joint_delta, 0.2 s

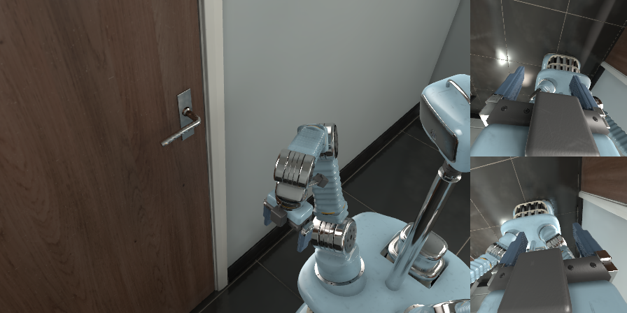R joints -14 -4 17 78 -18 115 25, 321 -203 853, 0 0 -100, 0 -100 0, 94. L joints -36 13 -16 58 -17 116 14, 425 203 852, 0 0 -100, 0 -100 0, 94. Torso joints 142. Camera 843 151 1749, -49 -49 -72, -71 70 0

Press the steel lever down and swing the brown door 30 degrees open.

R480500483500499501501500 L486502480496504502496500 T527
